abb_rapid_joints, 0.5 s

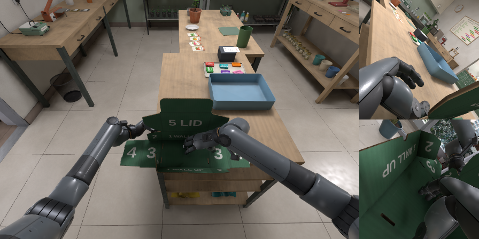R joints 21 43 -43 106 64 -54 -52, 509 -90 796, 23 2 -97, 2 100 2, 96, tips 17 -13 121, 29 107 123, 6 108 124, -18 107 121. L joints 20 21 -14 70 105 -51 3, 606 66 846, -16 -97 -16, -98 15 10, 34, tips 18 -28 122, 26 -75 124, 6 -83 124, -16 -86 121. Torso joints 686. Base. Head 0 49. Camera 125 0 1438, 66 0 -75, 0 -100 0
T_ROB_R: MoveAbsJ [20.8,42.8,-43.0,105.8,64.5,-53.9,-51.9], vmax, fine, tool0;
T_ROB_R: g_MoveTo 96.0;
T_ROB_R: Set_thumb [16.8,-12.6,121.0];
T_ROB_R: Set_index [29.2,107.3,122.7];
T_ROB_R: Set_middle [5.6,107.6,124.3];
T_ROB_R: Set_ring [-18.0,107.0,121.1];
T_ROB_L: MoveAbsJ [20.0,21.2,-14.0,70.3,104.8,-50.8,2.6], vmax, fine, tool0;
T_ROB_L: g_MoveTo 34.5;
T_ROB_L: Set_thumb [18.2,-27.9,122.1];
T_ROB_L: Set_index [26.1,-75.0,124.4];
T_ROB_L: Set_middle [5.6,-82.8,123.9];
T_ROB_L: Set_ring [-16.1,-86.5,120.9];
Set_torso [685.7];
Set_base [0.0,0.0,0.0];
Set_head [0.0,48.7];

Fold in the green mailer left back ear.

T_ROB_R: MoveAbsJ [20.7,42.2,-43.2,103.9,66.1,-52.8,-54.3], vmax, fine, tool0;
T_ROB_R: g_MoveTo 88.4;
T_ROB_R: Set_thumb [16.6,-7.7,122.0];
T_ROB_R: Set_index [29.2,105.5,123.5];
T_ROB_R: Set_middle [5.6,107.6,124.2];
T_ROB_R: Set_ring [-18.1,107.6,120.6];
T_ROB_L: MoveAbsJ [16.4,21.8,-15.1,76.5,102.1,-46.5,2.6], vmax, fine, tool0;
T_ROB_L: g_MoveTo 53.4;
T_ROB_L: Set_thumb [16.8,-11.7,123.6];
T_ROB_L: Set_index [26.2,-79.7,125.0];
T_ROB_L: Set_middle [5.6,-80.0,124.4];
T_ROB_L: Set_ring [-15.7,-80.5,120.9];
Set_base [0.1,0.0,0.0];
